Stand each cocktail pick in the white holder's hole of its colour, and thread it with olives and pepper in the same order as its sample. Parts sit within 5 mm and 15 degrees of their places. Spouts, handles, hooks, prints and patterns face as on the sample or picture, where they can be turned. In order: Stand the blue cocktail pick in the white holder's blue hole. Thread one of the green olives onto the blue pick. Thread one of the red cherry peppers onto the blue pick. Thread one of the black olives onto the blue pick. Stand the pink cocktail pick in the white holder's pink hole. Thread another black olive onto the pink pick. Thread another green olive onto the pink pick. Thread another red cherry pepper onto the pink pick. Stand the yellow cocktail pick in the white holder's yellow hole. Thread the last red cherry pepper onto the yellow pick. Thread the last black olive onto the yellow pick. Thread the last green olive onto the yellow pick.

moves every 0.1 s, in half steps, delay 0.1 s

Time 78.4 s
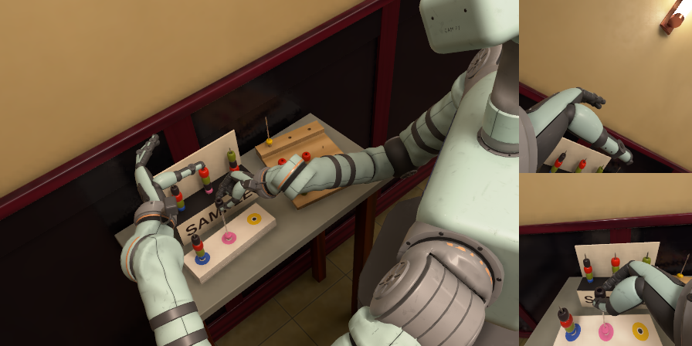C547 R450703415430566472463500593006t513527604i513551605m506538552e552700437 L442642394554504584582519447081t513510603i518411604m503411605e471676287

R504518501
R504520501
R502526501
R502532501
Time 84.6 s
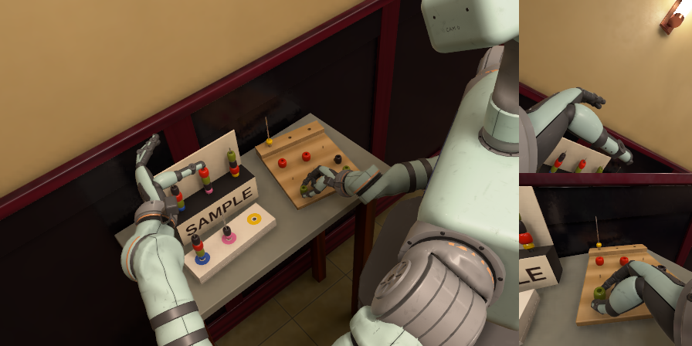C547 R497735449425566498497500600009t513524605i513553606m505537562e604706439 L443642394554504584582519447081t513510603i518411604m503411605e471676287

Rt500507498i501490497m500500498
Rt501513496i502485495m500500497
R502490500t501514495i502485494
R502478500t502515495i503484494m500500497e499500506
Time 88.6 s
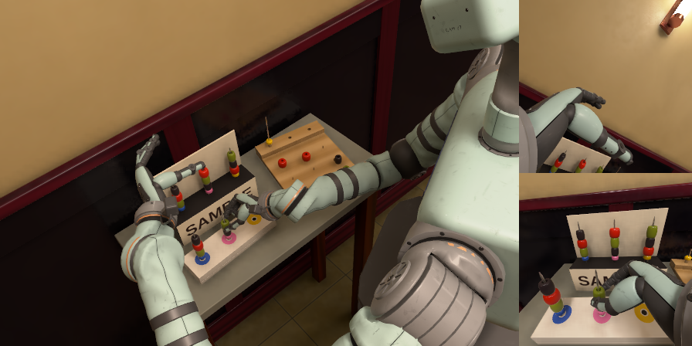C547 R450721416431566472462500593007t515525604i514551605m505538552e557701437 L443642394554504584582519447081t513510603i518411604m503411605e471676287

R500496502t501500500i500499500
R500494502t500499500i500501500
R502496500t500498500i500501500
Rt500498500i500502500
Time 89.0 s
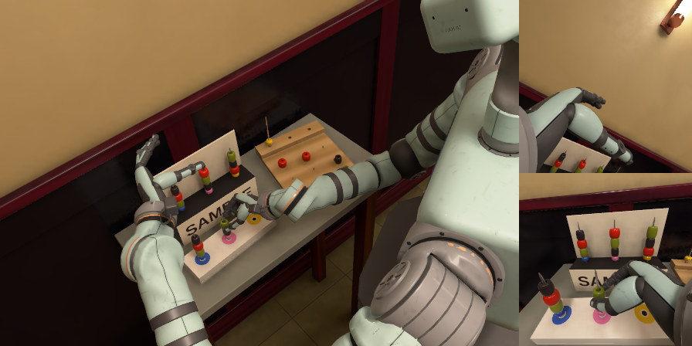C547 R450721416431566472462500593009t516523605i514553606m505538552e557701437 L442642394554504584582519447081t513510603i518411604m503411605e471676287

Rt500498500i500502500
Rt499492499i500510499m500499504
Rt498492500m500499505
R512494505t498494500i499508500
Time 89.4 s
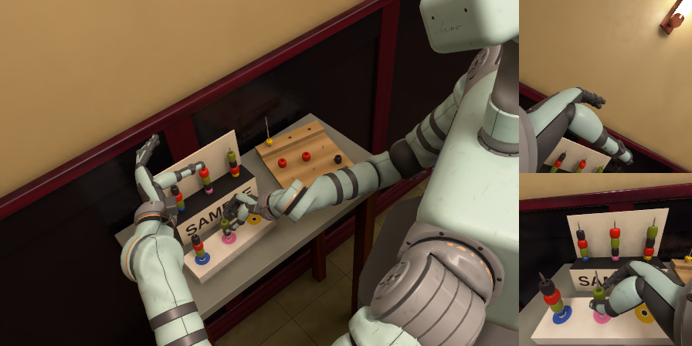C547 R450721416431566472462500593016t515519604i514558605m505537554e557701437 L443642394554504584582519447081t513510603i518411604m503411605e471676287

R524490513m500500505
R543488527500504502500i499501500m500500505
R563488547500508502500t499500500e556512526
R572492561500512500500m500500503e565510530
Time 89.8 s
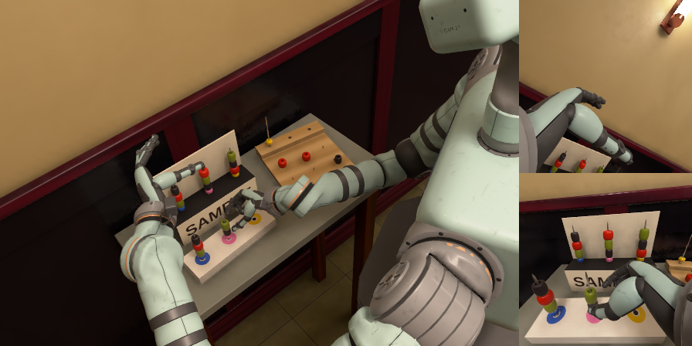C547 R457720420430566473464500593023t513515605i513564605m505537560e565704441 L442642394554504584582519447081t513510603i518411604m503411605e471676287

R576498568500516500500e572510524
R575502573500520500500e572506518
R573506575500522500500e571504514
R574508577500524502500e571500512
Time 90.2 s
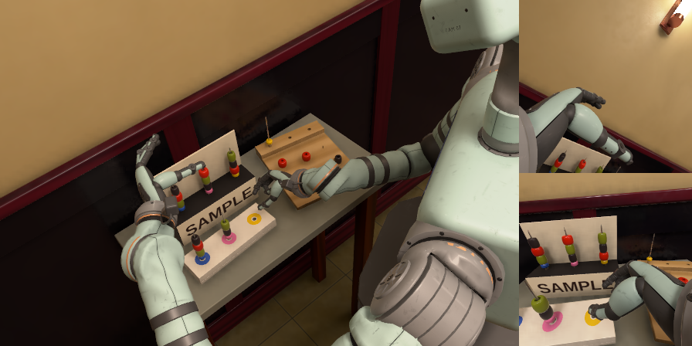C547 R473720436427566482476500597023t513515605i513564605m505537562e582705445 L443642394554504584582519447081t513510603i518411604m503411605e471676287

R572510577500526502500e568498508
R571510575500526500500e563496506
R571512575500524500500e561492506
R570514576500524500500e560488508
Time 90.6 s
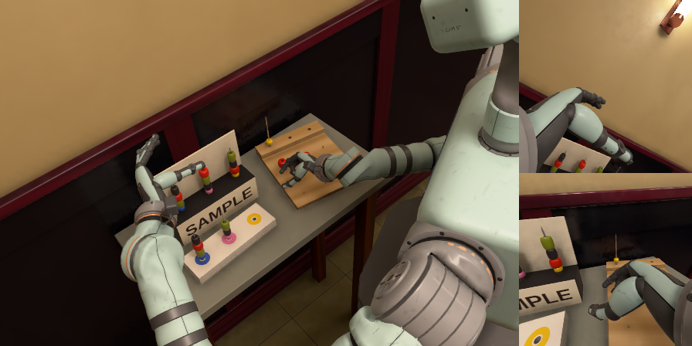C547 R489722453425566496494500600023t513515605i513564605m505537562e597704448 L443642394554504584582519447081t513510603i518411604m503411605e471676287

R568514576500522500500e558492494
R565514575500518502500e554494487
R560516572502516501500e549488501
R544516557502512500500e533484511
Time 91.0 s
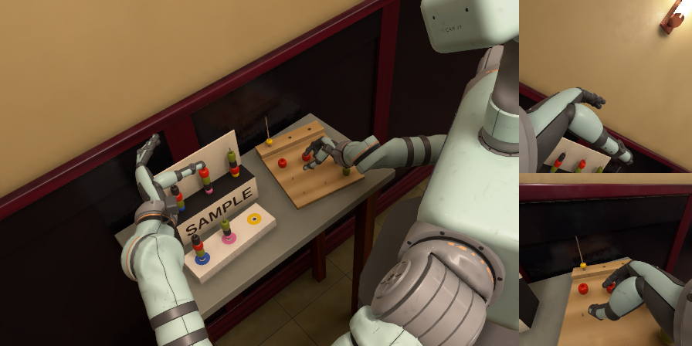C547 R503726470424565507509500600023t513515605i513564605m505537562e609701447 L443642394554504584582519447081t513510603i518411604m503411605e471676287

R524514540e515492505
R509510522e505500495
R504502507
hold
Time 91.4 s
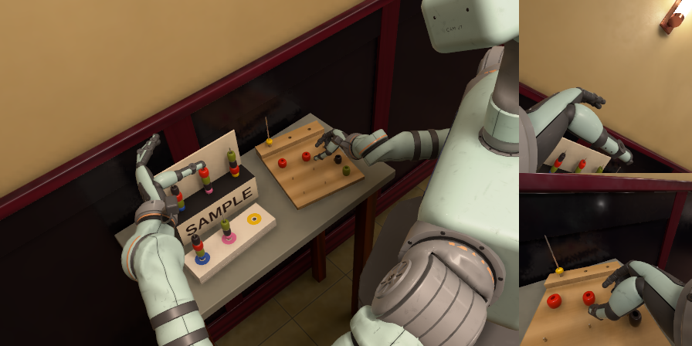C547 R508729478425565510513500599023t513515605i513564605m505537562e612700448 L443642395554504584582519447081t513510603i518411604m503411605e471676287

hold
hold
hold
R492506502
R482514504
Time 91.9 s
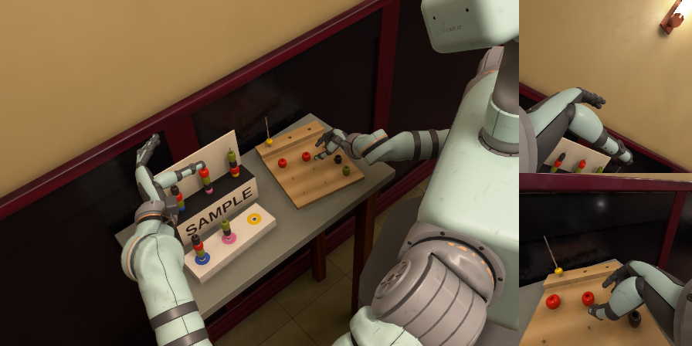C547 R508729478425565510513500599023t513515605i513564605m505537562e611700448 L443642394554504584582519447081t513510603i518411604m503411605e471676287

R475518506
R475520508
R479518505
R486512501
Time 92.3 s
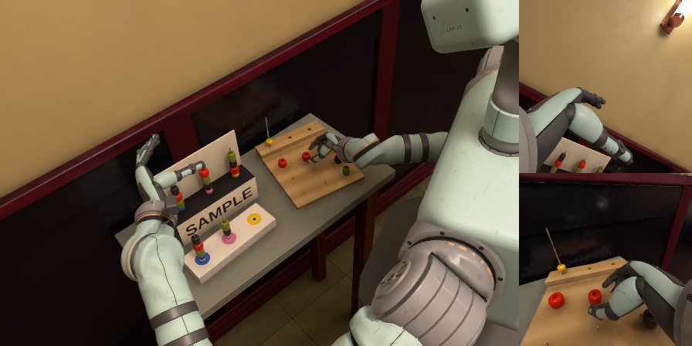C547 R502734480425565510513500599023t513515605i513564605m505537562e605702448 L443642394554504584582519447081t513510603i518411604m503411605e471676287

hold
hold
R502498500
hold
Rt500503500i500498500
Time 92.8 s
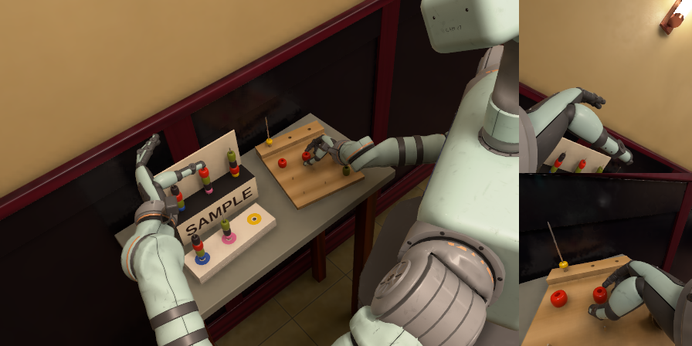C547 R501736480425565510513500599023t513515605i513564605m505537562e604702448 L443642394554504584582519447081t513510603i518411604m503411605e471676287

Rt500505500i500495500
Rt500505500
Rt500505500i500495500
Rt500504500i500495500
Rt500504500i500495500
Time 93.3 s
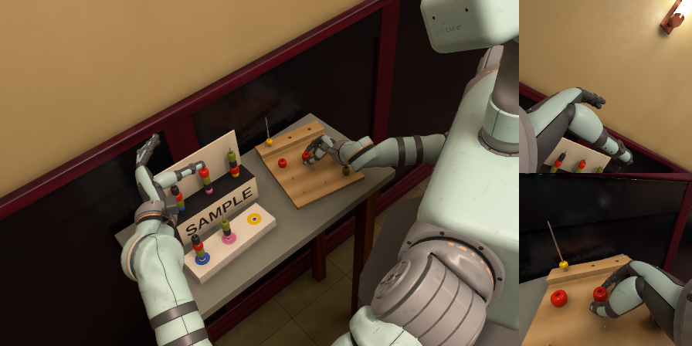C547 R500736480425565510513500599015t513520605i513558605m505537562e604702448 L443642394554504584582519447081t513510603i518411604m503411605e471676287

Rt500505500i500495500
Rt499500500i500499500
Rt500505498i501495498m500500499
Rt501511497i502489497m500500497
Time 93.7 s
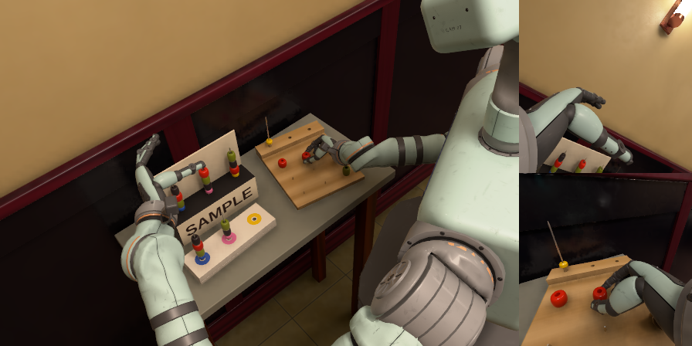C547 R500736480425565510513500599012t513522605i513556606m505537562e604702448 L443642394554504584582519447081t513510603i518411604m503411605e471676287

R502494500t501515495i502486495
R502484500m500500497
R501470498i501487496m500500497e500496508
R490450486500498500500t502513496e494498508
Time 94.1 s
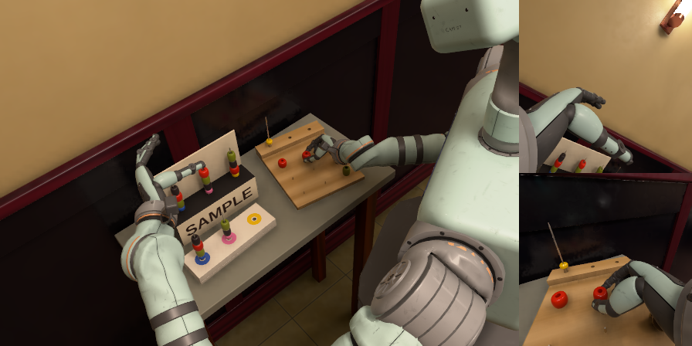C547 R501734480425565510513500599008t512524604i513554605m505537559e604702448 L443642394554504584582519447081t513510603i518411604m503411605e471676287

R478438470500494500500i502487496m500500497e482504500
R464438451500490500500e468510493
R452444437500486500500e455512490
R446452429500484500500m500500498e448512490
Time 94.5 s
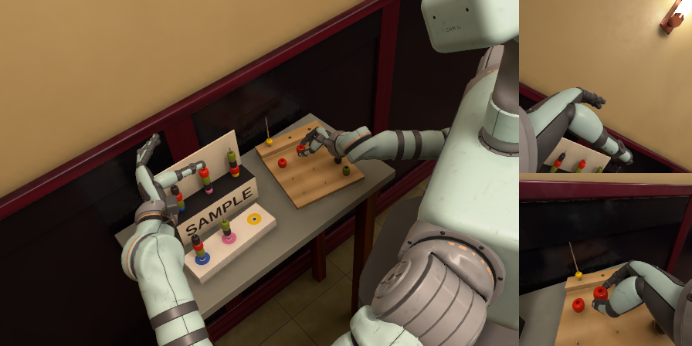C547 R494721472425566506508500600008t513525604i513554605m505537556e598704447 L443642394554504584582519447081t513510603i518411604m503411605e471676287

R444456427500482502500
R444460427500478502500
R444464427500478500500m500501498e443502493
R444466427500478500500e439500494
